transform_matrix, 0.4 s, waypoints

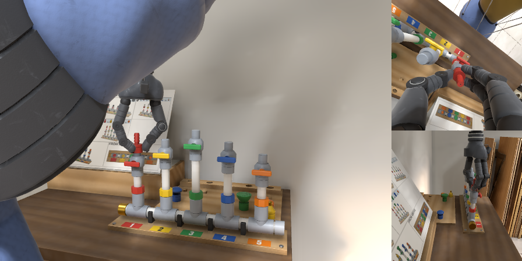R 537 40 1031, -7 3 -100, -68 73 7, 14, tips 0 -17 175, 15 18 177, -15 20 177. Camera -35 -471 1168, 85 51 -14, 51 -86 -1
matrix: -0.726 -0.684 -0.067 0.537 -0.687 0.726 0.031 0.040 0.027 0.069 -0.997 1.031; gripper: 0.014; thumb: 0.000 -0.017 0.175; index: 0.015 0.018 0.177; middle: -0.015 0.020 0.177

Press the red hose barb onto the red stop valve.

matrix: -0.727 -0.684 -0.061 0.539 -0.686 0.727 0.028 0.038 0.025 0.062 -0.998 1.015; gripper: 0.001; thumb: 0.000 0.012 0.160; index: 0.015 -0.007 0.166; middle: -0.015 -0.004 0.167
